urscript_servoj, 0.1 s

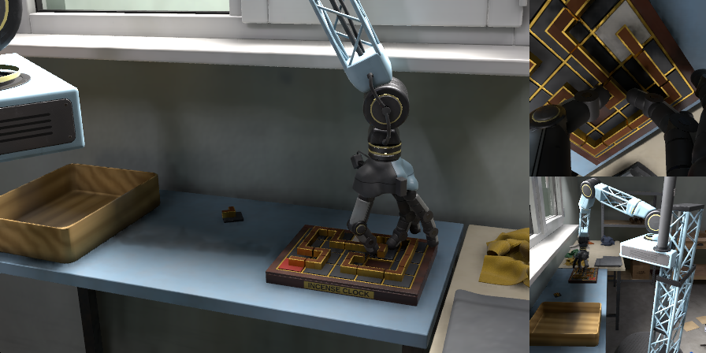R joints -10 65 -18 95 45 27 -32, 748 -26 52, 3 4 -100, 99 -12 3, 19, tips 0 -22 176, 30 95 176, 0 21 178, -30 94 176. Torso joints 692. Camera -61 -992 624, 47 82 -33, 86 -51 -3
servoj([-0.1811, 1.1371, -0.3180, 1.6494, 0.7905, 0.4661, -0.5556])
rq_move(222)
set_thumb([0.000, -0.022, 0.176])
set_index([0.030, 0.095, 0.176])
set_middle([0.000, 0.021, 0.178])
set_ring([-0.030, 0.094, 0.176])
set_torso([0.692])

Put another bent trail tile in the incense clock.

servoj([-0.1808, 1.1387, -0.3169, 1.6484, 0.7908, 0.4649, -0.5559])
rq_move(246)
set_thumb([0.000, -0.022, 0.175])
set_middle([0.000, 0.019, 0.177])
